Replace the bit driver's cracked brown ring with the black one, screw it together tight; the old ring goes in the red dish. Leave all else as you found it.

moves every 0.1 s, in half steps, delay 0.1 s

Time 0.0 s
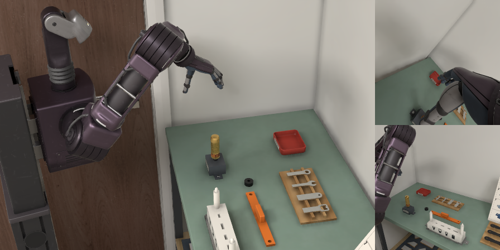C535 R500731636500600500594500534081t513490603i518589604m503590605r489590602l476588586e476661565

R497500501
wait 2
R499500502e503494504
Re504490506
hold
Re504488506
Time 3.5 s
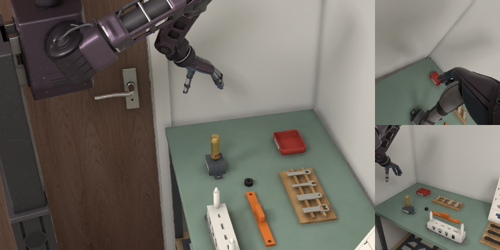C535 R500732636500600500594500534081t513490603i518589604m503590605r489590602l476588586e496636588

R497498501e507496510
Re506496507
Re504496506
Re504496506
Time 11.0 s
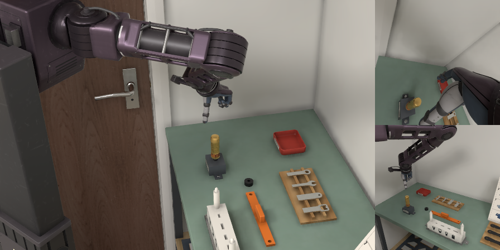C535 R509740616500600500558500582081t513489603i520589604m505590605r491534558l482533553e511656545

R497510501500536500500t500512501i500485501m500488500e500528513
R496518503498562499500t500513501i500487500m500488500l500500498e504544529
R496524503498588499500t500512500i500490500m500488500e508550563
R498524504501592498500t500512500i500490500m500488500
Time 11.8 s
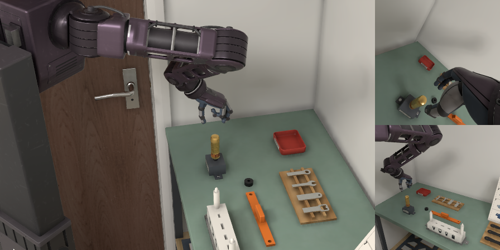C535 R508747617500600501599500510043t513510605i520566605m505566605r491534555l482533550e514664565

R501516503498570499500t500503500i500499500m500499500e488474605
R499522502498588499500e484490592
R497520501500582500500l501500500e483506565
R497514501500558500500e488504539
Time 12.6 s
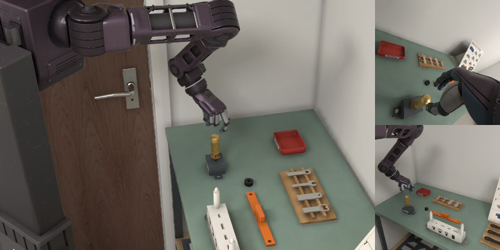C535 R509752617500600500580500440037t513514605i520564605m505564605r492534555l482533550e511659592

R497498501500500500500
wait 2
R496516500
R496532500t500506500i500495500m500495500
R496536500
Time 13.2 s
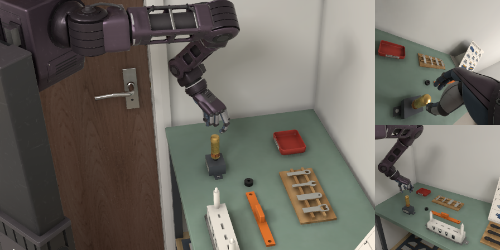C535 R509754617500600500580500440037t513514605i520564605m505564605r492534555l482533550e510660592

R497532501t500506500i500495500m500495500
R497528501t500505500i500495500m500495500
R496524498t500505500i500495500m500495500
Rt500504500i500495500m500495500
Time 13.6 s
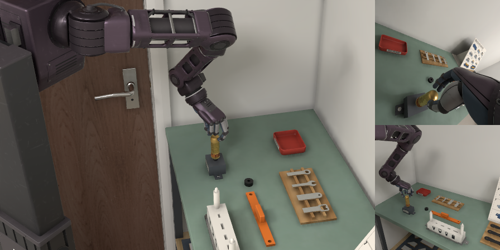C535 R508761617500600500580500440025t513521605i520558605m505559605r492534555l482533550e509666594

R497504501t499500500i500494500m500494500
Rt500507498i500497499m500497499
Rt501515495i499495498m500495497r500500498l500500498
Rt502522492i499493497m500493496
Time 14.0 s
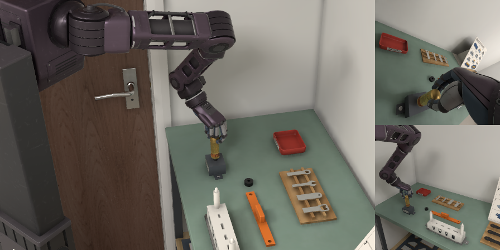C535 R508763617500600500580500440020t513521605i520554606m505554606r492534555l482533550e508667594

Rt502520493i499492497r500500497
R498498499t502518494i499490497m500490496l501500498
R498498499500492500500i498489497r500500498
R498498499500452500500r500500498l501501498e508496482
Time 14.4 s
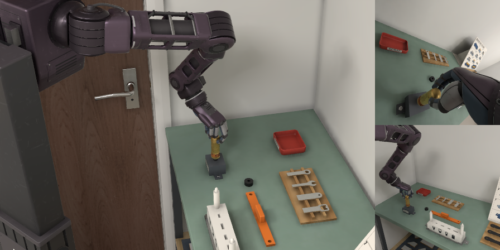C535 R508763617500600500580500440018t513525604i521555605m505556605r492533552l482533548e508667594

R496498500500408500500e518510438
R496500500500388500500r500500498l500500498e522524396
R496500498500384500500e515528373
R496498498502384501500r500500498l500500498e506518364
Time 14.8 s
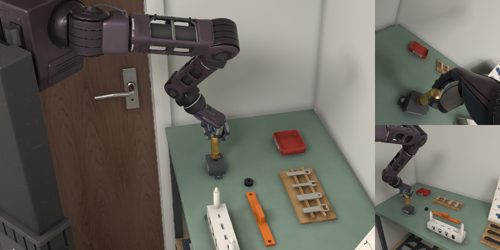C535 R508763617499600500600500492018t514524604i520555605m506555605r492534551l483534545e511669583

R496498500502382501500e497508364
R497498501501384498500e491500383
R498498499501380498500
R498498499502380501500m499491497r500501499l500501499
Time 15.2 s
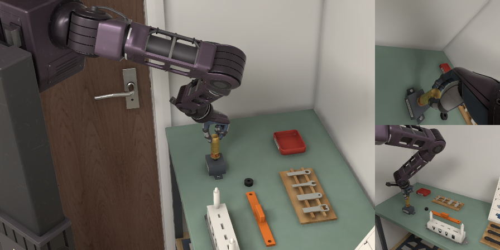C535 R508763617500600499572501569018t514524604i520555605m506555605r492533549l482533544e511672557

R497498501502380501500
R499498502502384501500
R499498502500384500500
R497498501500384500500e507500552
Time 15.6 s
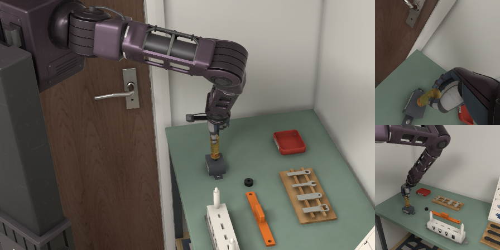C535 R508763617501600500493500600018t514524604i520555605m505555605r492534548l482534543e513666554

R497498501499384502500t500518494r500501499l500501500e499524544
R498498499497384501500
R498498499498384499500
R497498501498384499500
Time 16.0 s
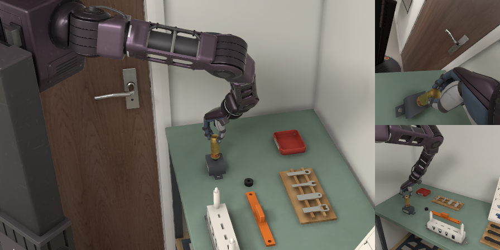C535 R508763616500600501420500560018t514524604i520555605m504555605r492535547l482535543e513668565

R496498503498384499500e487526580
R497498501498382499500
R496498500498382499500
R496498500498384499500e481492573
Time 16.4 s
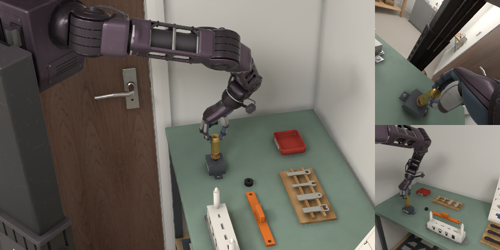C535 R509763616500600501403500477018t514524604i520555605m504555605r492535547l482535543e511672582

R497498501500386500500
R497498501500384500500
R496498500498384499500e488476545
R498498499498386499500
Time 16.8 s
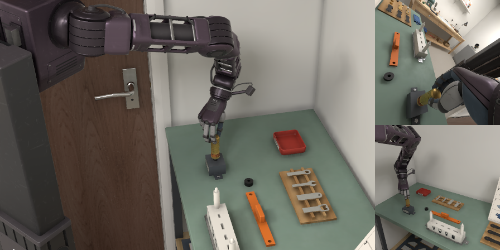C535 R509762617500600500454500411018t513524604i520555605m504555605r492535547l482535543e507670596

R498498499500386500500
R497498501500386500500
R497498501500384500500
R498498499500384500500t499518494r499501500e507488490
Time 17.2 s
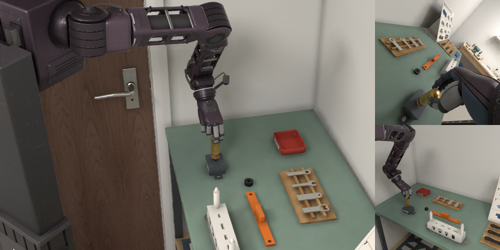C535 R508762617500600500537500407018t513524604i520554605m504555605r492535547l482535543e506664602

R498498499500386500500e519500460
R498498499501384498500e525510437
R497498501503390499500t500514496i499493498m500494498e527512424
R497498501503426499500t500505499i500498499m500498499e518512438
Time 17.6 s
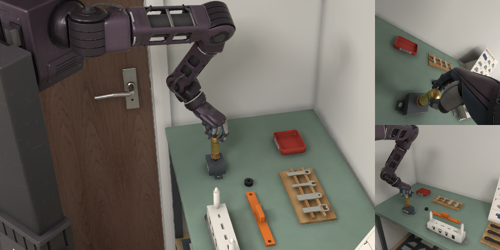C535 R508762617500600499595500468018t512524604i520554605m504555605r491536547l482535543e509663595

R497498501501462498500t500499500i500501500m500501500
R497498501500486500500t500497500i500503500m500503500
Rt500495500i500505500m500505500
Rt500494500i500506500m500506500r501498502l501498502
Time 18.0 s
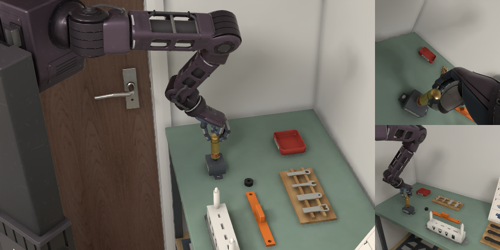C535 R508762617500600500600500505022t513522604i520556605m504557605r491536547l482535543e511664588

R500500500t500496500m501505500r501498503l500499502
Ri500502500m501502500r500499505l500499504
R498500499501508498500r500500504l500499503e501508494
R500500500501548498500l501498503e496522498
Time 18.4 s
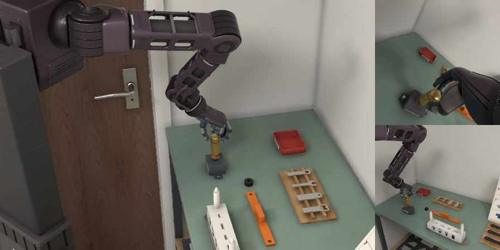C535 R508762617500600500600500504033t513517604i520562605m505562605r492534550l482534545e511664587

R500500500500592500500r500500502l501499503
R497498501500612500500r500500502e485516537
R498498499500618500500e483496556
R500498500500618500500r500500502l500500501e484492548
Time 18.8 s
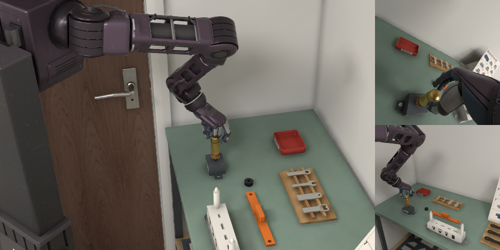C535 R509762616500600500587500450033t513517604i520562605m505562605r492534554l482533549e510669590

R500498500500620500500e488500530
R498498499500618500500
R496498498500618500500e497512501
R497500496500618500500
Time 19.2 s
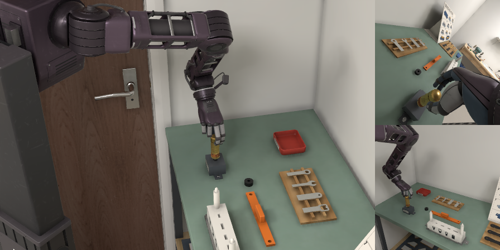C535 R509762617501600500518500402033t513517604i520562605m505562605r492534555l482533550e507669597

R497498501500616500500
R496498498501616503500
R496498498502616501500
R497500496500616500500e515504441
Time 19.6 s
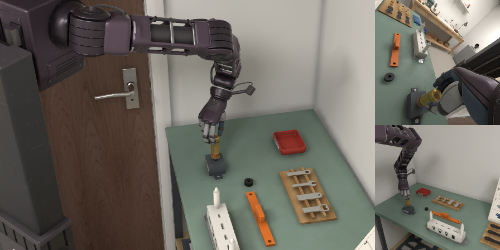C535 R509762616500600500436500423033t513517604i520562605m505562605r492534555l482533550e508673592

R496500498500618500500
R496500500500618500500
R496498500502616501500
R495498497503616499500
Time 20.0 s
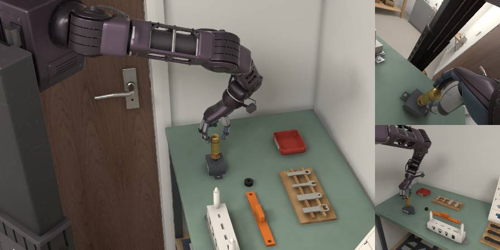C535 R509763616500600499400500499033t513517604i520562605m505562605r492534555l482533550e511673578

R495498497501616498500
R494498499500618500500
R495498502503616499500
R494498504503616499500
